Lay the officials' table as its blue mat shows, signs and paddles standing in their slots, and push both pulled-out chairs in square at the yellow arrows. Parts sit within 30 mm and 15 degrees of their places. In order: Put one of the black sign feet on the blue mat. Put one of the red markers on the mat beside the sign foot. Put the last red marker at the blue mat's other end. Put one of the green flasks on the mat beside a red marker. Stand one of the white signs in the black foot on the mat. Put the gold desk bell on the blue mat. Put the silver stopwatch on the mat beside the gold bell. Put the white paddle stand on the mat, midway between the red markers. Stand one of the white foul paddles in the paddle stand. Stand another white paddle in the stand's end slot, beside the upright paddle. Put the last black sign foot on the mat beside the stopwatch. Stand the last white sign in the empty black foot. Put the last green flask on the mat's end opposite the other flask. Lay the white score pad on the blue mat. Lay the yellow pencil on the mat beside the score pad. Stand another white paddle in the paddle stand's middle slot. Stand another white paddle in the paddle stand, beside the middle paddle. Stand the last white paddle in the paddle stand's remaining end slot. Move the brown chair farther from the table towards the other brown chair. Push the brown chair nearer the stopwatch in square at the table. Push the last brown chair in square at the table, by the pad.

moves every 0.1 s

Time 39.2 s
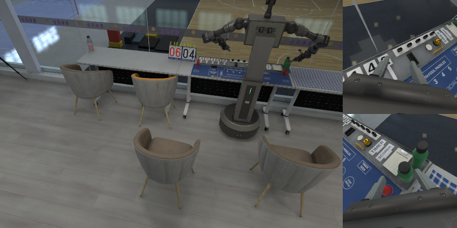C543 R870853872457571556579500561080e886754793 L679842923557571541558499419056e592771858

R506500507
hold
R500500500
hold
hold
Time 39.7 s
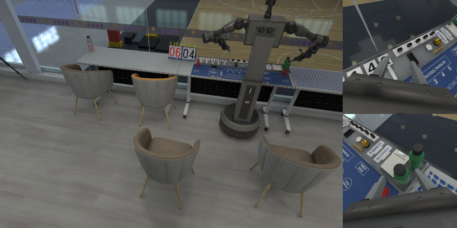C543 R872853873457571556579500561080e885755794 L678842923558571541558499419056e592771858

R494502508
R489506515501500501500
R488521516
R493534509
R497535504
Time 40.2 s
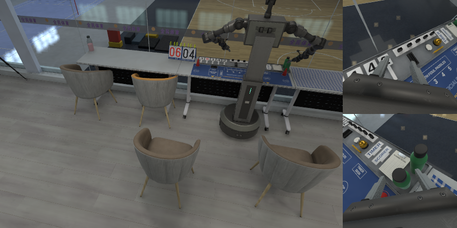C543 R868858878457570556579500561080e882764798 L678842923558571541558499419056e592771858

R500525501500500499462
R501513499
R500506499
R500502500
R500501500
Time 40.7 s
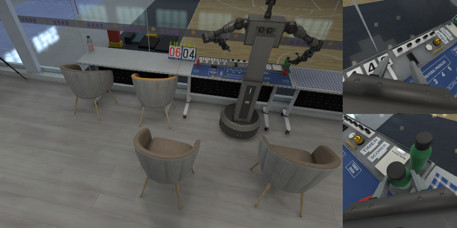C543 R868867879457570557579500561055e880769800 L678842923558571541558500419056e592771858

hold
hold
hold
R500499500
R500491500
R500481500
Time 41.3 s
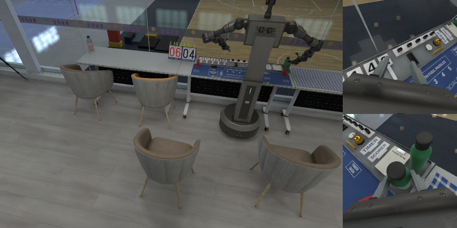C543 R868867878457571556579500561054e880768800 L679842923558571541558499419056e592771858

R500473500
R499474499
R500481500
R500490500500500501500
hold
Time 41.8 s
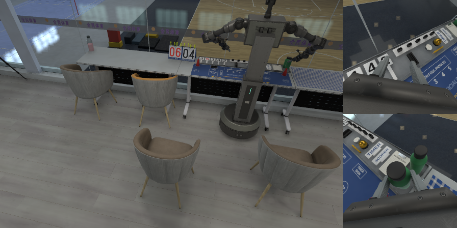C543 R868857878457571556579499561054e883761797 L678842923558571541558499419056e592771858

hold
hold
hold
hold
hold
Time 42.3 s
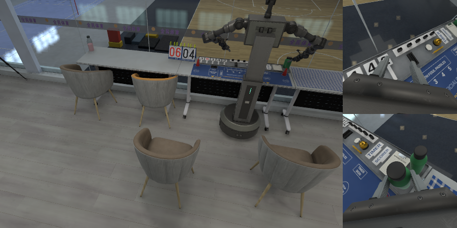C543 R868857878457570556579500561054e883761797 L679842923558571541558499419056e592771858

R502498488502502500500
R504496475504505500500e504485481
R506495459505508499500
R505493449506509499500
R502494442505509498500
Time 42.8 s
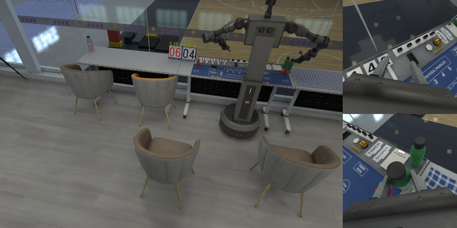C543 R870856865463568564585496553054e885754787 L679842923558571541558499419056e592771858

R497494443503509497500
R487496446499507496500
R478498448496504496500
R470500451494500497500
R465503451494496499500
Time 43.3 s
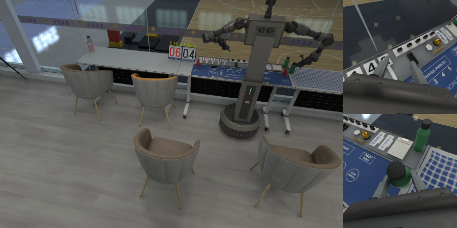C543 R863854838474571565589491545054e886743779 L679842923558571541558499419056e592771858

R462507453496491502500
R462513454498488505500
R469522463500488506500
R479528473500491506500
R488526486500495504500
